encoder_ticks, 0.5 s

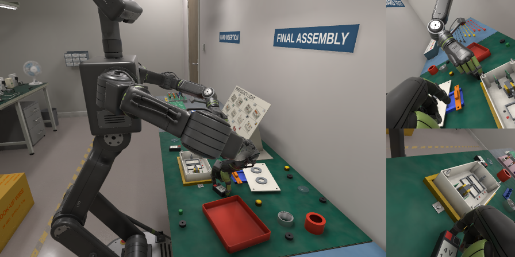R joints 78 51 -112 96 122 -50 -88, 376 -185 20, 0 0 -100, -36 93 0, 39, tips 15 9 124, 15 84 125, 6 43 74, -10 40 66, -21 39 60. L joints 64 50 -81 101 118 -44 -53, 424 78 126, -8 -31 -95, -14 94 -30, 50, tips 15 -3 124, 16 -91 125, 6 -44 74, -10 -40 66, -22 -39 60. Torso joints 459. Base. Camera 138 -908 564, 17 91 -37, 98 -19 -1
2938,2632,773,3139,3437,1480,1045,39,15,9,124,15,84,125,6,43,74,-10,40,66,-21,39,60,2775,2619,1130,3194,3386,1545,1449,50,15,-3,124,16,-91,125,6,-44,74,-10,-40,66,-22,-39,60,459,0,0,2048

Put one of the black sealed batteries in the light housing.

2975,2647,746,3170,3445,1504,1082,21,16,34,121,17,59,121,7,43,69,-10,40,61,-20,40,55,2776,2620,1130,3196,3386,1544,1451,50,15,-2,124,16,-91,125,6,-44,74,-10,-40,66,-21,-39,60,458,0,0,2048
